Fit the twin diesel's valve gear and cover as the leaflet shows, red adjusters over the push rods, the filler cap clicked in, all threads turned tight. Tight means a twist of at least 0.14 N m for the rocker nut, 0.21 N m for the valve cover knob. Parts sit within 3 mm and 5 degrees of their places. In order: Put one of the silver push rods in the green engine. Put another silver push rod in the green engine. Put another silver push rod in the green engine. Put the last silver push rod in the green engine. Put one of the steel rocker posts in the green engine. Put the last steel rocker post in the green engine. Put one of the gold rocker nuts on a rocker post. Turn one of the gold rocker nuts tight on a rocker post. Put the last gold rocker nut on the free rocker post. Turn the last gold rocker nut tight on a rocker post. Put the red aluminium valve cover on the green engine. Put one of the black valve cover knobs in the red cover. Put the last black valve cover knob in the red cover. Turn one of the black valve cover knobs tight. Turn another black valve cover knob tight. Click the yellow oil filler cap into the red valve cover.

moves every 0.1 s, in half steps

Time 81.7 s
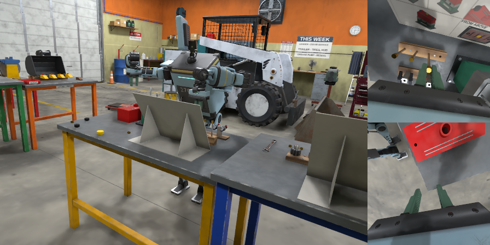C517 R410572733500600500433500426040e394550800 L526582592499600500418499557012e594538629

L500430549
L496448583501500498500
L489450602
L485452609500498500500
L474450610e494472504
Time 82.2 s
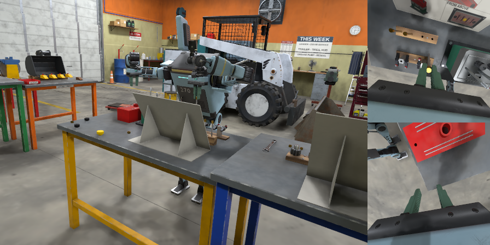C517 R410572733500600500433500426040e394550800 L525566613500600499417500556012e597531631

L464448608e473462503
L449448601e454458503
L439456595
L424470588
L411486583
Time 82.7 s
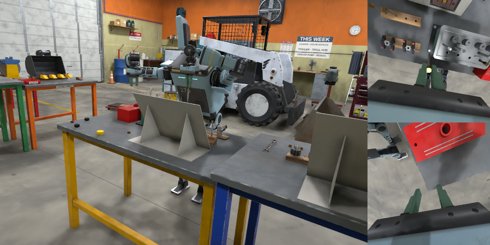C517 R410572733500600500433500426040e394550800 L510554640501600500417501556012e584521631

L399498570e396474512
L390500559e391478519
L384500546e384486527
L386500536e391492533
L402500525e410496534
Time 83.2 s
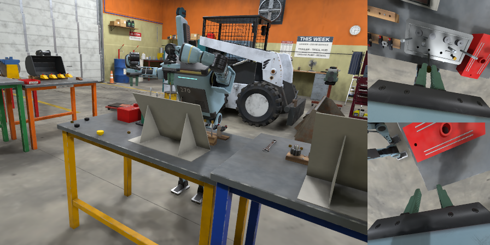C517 R410572733500600500433500426040e394550800 L481554655501600500417501556012e554516637

L426500512e434496530
L459502502
L487500500
hold
hold
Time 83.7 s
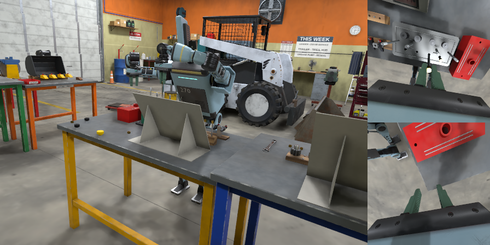C517 R410572733500600500433500426040e394550800 L471554657500600500417500556012e544516642

hold
hold
L502508507
L505518515
L505522510502500501500
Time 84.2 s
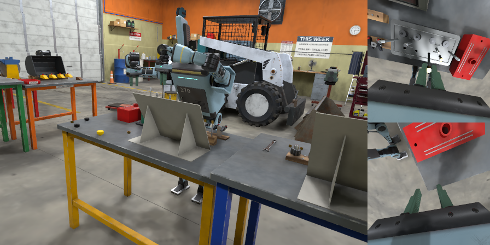C517 R410572733500600500433500426040e394550800 L472556659500600500417500556012e545517641

L501524503
L500532500
L499542502
L499554502
L499566502
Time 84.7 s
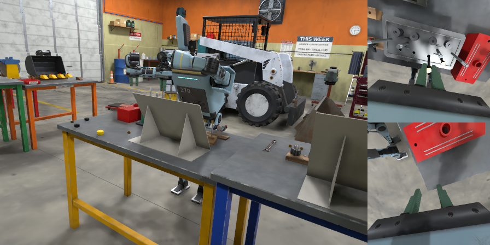C517 R410572733500600500433500426040e394550800 L472568659500600501417500556012e545522639

L500572500e501528490
L500570500
L500550500
L500528500
L500510500
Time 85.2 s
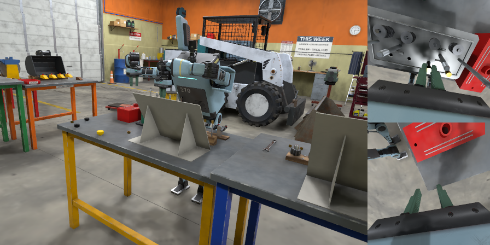C517 R410572733500600500433500426040e394550800 L472581659500600501417500556012e545529637

hold
hold
hold
L500504500500500500522
hold
hold
